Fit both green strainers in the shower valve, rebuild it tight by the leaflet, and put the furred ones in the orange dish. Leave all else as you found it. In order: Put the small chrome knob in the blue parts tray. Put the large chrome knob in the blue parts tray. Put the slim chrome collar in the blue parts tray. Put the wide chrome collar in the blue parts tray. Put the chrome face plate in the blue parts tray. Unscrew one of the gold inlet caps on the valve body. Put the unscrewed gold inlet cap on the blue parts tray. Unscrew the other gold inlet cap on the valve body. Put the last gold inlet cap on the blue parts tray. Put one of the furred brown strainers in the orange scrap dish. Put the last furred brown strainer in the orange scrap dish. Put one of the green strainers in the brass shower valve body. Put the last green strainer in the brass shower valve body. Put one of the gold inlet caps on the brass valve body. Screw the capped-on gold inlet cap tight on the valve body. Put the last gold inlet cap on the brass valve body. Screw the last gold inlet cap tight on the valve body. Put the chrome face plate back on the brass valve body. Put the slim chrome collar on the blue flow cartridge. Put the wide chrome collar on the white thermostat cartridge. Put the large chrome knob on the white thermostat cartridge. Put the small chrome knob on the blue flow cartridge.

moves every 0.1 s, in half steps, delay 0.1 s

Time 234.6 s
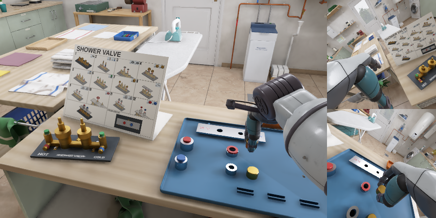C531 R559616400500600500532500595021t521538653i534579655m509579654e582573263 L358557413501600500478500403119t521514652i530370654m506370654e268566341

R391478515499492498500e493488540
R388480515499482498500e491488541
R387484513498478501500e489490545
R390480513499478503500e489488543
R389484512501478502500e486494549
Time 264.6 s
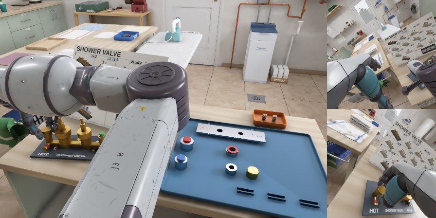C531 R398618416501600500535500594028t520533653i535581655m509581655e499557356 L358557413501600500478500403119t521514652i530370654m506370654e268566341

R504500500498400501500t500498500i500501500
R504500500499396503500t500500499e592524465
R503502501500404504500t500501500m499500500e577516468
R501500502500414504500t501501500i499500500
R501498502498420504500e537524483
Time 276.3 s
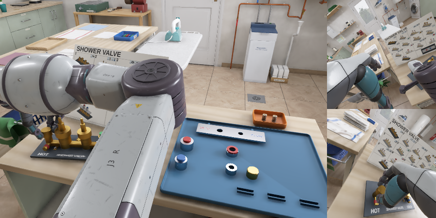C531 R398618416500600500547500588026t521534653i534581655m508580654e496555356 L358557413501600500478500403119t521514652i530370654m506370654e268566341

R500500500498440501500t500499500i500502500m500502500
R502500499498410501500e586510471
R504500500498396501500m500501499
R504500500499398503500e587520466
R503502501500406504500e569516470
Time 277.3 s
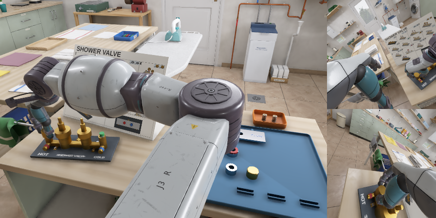C531 R399618416501600500430501571029t521533653i534583655m509583654e521563347 L358557413501600500478500403119t521514652i530370654m506370654e268566341

Rt500499500
hold
hold
Rt500503500i500496500m500497500
R500502500500502500500t500504500i500494500m500495500
R500500500500504500500m500495500
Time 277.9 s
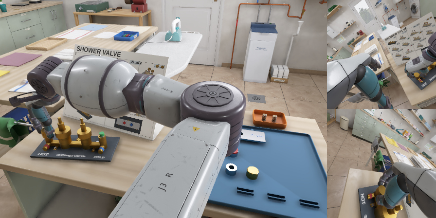C531 R399618416500600499430500571027t521533653i534581655m509581655e521563347 L358557413501600500478500403119t521514652i530370654m506370654e268566341

R499500498500508500500t501500500i500498499m500500499
R501500497500520500500t501511498i499494498m500496498e497484499
R501500497502534499500t503522494i498489497m499490496
R499500498502556499500t503528491i498486496m499486495e478484510
R499500498500574500500i497485495
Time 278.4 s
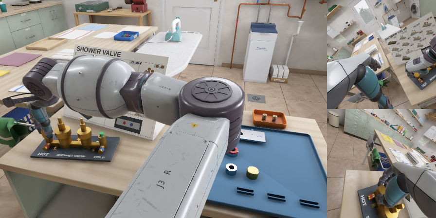C531 R399618416500600500445500583022t521536653i534579655m509579654e519560348 L358557413501600500478500403119t521514652i530370654m506370654e268566341

R498500501500586500500t504527491i497484495m500486495
R498498501501598497500e426468529
R497498499501604497500e403464534
R497498499501606497500
R499498498500584496500
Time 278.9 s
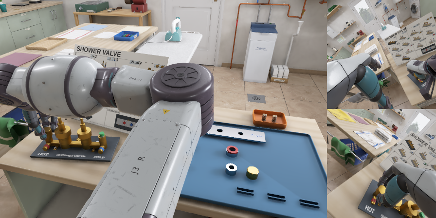C531 R399619416498600500526501597022t520537653i534578655m509579654e500555355 L358557413501600499478500403119t521514652i530370654m506370654e268567341

R499498498500542496500
hold
hold
hold
Rt503514496i499492498m499493497
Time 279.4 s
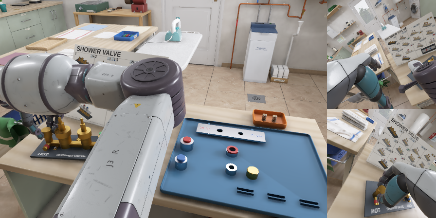C531 R398619416500600500552500586022t520537653i534578655m509579654e494555357 L358557413501600500478500403119t521514652i530370654m506370654e268567341

Rt499500500i500499500m500499500
R500498500500496500500t500499500i500501500m500501500
R500500500500494500500e505492497
R502500499500486500500t500500499i499501500m500501500
R500500500500472500500t500499500m500501500
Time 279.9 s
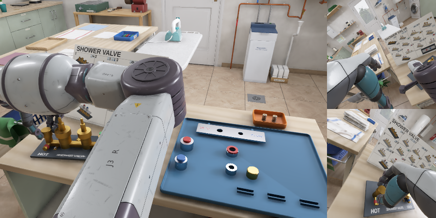C531 R398618416500600500547500588026t520534653i534581655m509581655e496553356 L358557413501600500478500403119t521514652i530370654m506370654e268566341

R502502499498438501500t500498500i500503500m500503500
R502500499498408501500t500497500i500502499e590514471
R504500500498398501500t500499500m500502499
R503500501499400503500t501500500e581516467
R501498502500408504500m500500499e564510471
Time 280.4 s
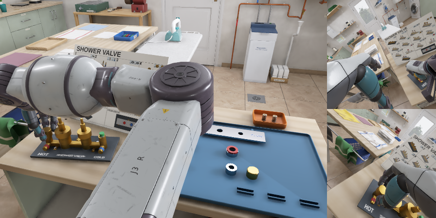C531 R399619416502600499475501597031t520532653i534583654m509584654e514557350 L359557413501600500478500403119t521514652i530370654m506370654e268566341

R501498502500416504500m500499500
R503502501499426503500
R502500503498452504500
R501500502498480504500
Rt501500500
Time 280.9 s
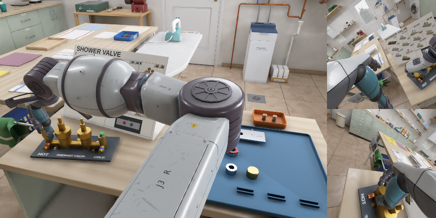C531 R399618416501600500430501571031t520532653i534583654m509583654e521562347 L359557413501600500478500403119t521514652i530370654m506370654e268566341

hold
hold
hold
R501502502500502500500t500502500i500498500m500498500
Rt500504500i500496500m500496500
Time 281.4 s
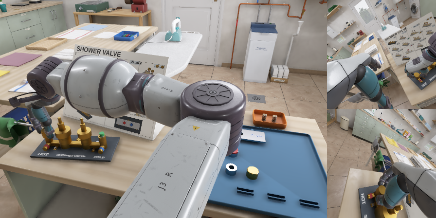C531 R399618416500600500430500571030t521532653i534583654m509583654e521562347 L358557413501600500478500403119t521514652i530370654m506370654e268566341

R500500500500504500500i500496500m500496500
R500500500500508500500t500504500i500501500m500496500e496486500
R500500500500520500500t501505499i499498499m500498499
R499498498500534500500t502515496i499493498m500494497
R499500498500556500500t503524492i498487496m499489495e482494509
